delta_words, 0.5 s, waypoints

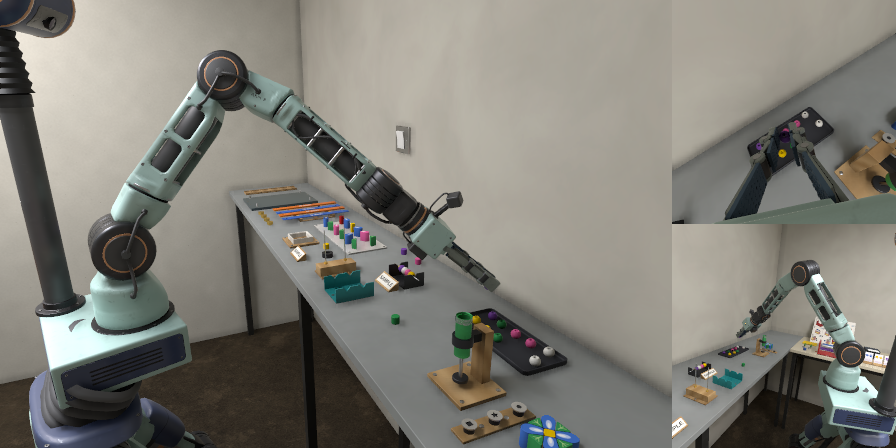R 289 372 815, 76 65 -2, -1 -1 -100, 18. Base. Camera 516, -1 30 96, 100 3 0

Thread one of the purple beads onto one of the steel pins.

R left 60 up 50 away 70 ccw 20 tipleft 2 close 3 B500500500
